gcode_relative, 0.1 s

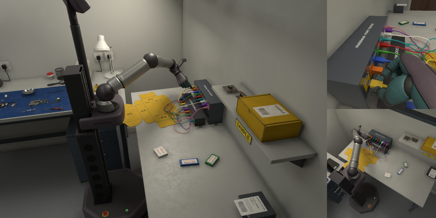R 672 262 978, 62 -9 -78, -10 -99 4, 3, tips 14 35 124, 16 60 126, 6 45 63, -10 43 56, -22 42 51. Base. Camera 205 -1341 1819, 13 84 -53, 98 -17 -4

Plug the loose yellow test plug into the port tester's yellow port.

G91 G1 X0.0 Y0.0 Z0.0 A0.0 B-0.5 C-0.1 S0.0
